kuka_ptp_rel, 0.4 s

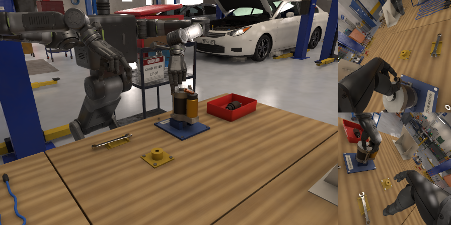R joints 128 73 -117 126 -91 57 -156, 403 -246 1082, 0 0 -100, 87 50 0, 92, tips 15 -7 124, 24 100 125, 6 100 125, -10 40 66, -22 39 59. L joints 93 32 -96 108 70 -52 35, 456 2 994, 1 -1 -100, -66 76 -1, 10, tips 15 -29 124, 15 -65 126, 7 -43 71, -10 -40 61, -22 -39 56. Torso joints 324. Base. Camera 1147 -740 1312, -64 66 -39, 72 69 -2

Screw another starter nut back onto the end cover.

L: PTP_REL {A1 -0.96, A2 -10.15, A3 1.31, A4 2.15, A5 -15.04, A6 -30.26, A7 48.89}
L: GRIP(10.6)
L: SET_thumb({thumb_x 0.0, thumb_y 1.0, thumb_z 0.0})
L: SET_middle({middle_x 0.1, middle_y 0.2, middle_z 1.1})
L: SET_ring({ring_x 0.3, ring_y 0.3, ring_z 2.7})
L: SET_little({little_x 0.8, little_y -0.3, little_z 2.2})
